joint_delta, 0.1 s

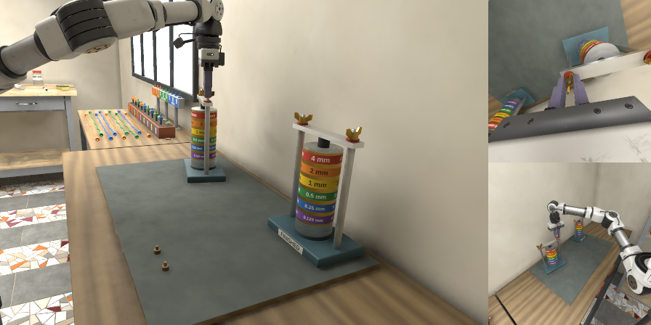R joints 30 112 -85 75 -69 100 48, 808 101 1147, 0 0 -100, 2 100 0, 16. Torso joints 676. Base. Camera 698 -916 1264, 21 93 -30, 98 -20 5

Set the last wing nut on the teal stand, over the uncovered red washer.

R501497498504498496502484
